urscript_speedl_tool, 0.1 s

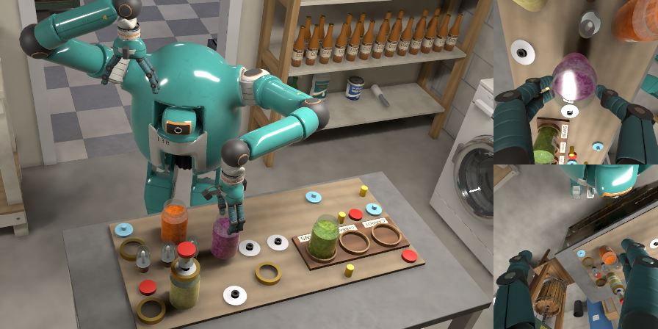R -243 860 1391, 0 100 0, 100 0 -10, 126, tips 0 -75 146, 12 74 147, -12 74 147. L 61 1099 1114, 0 100 0, -43 0 90, 57, tips 0 36 145, 12 -39 146, -12 -38 147. Base. Camera 1259, 7 63 78, 99 -10 0

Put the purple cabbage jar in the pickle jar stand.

speedl(in_tool([0.000, 0.000, 0.000, 0.00, 0.00, 0.00]), a=5) # right
rq_move(0) # right
set_thumb([0.000, 0.000, 0.000]) # right
set_index([0.000, 0.000, 0.000]) # right
set_middle([0.000, 0.000, 0.000]) # right
speedl(in_tool([-0.200, 0.082, -0.071, 0.03, -0.01, -0.70]), a=5) # left
rq_move(169) # left
set_thumb([0.000, 0.000, 0.000]) # left
set_index([0.000, 0.000, 0.000]) # left
set_middle([0.000, 0.000, 0.000]) # left
set_base([0.000, 0.000, 0.00])
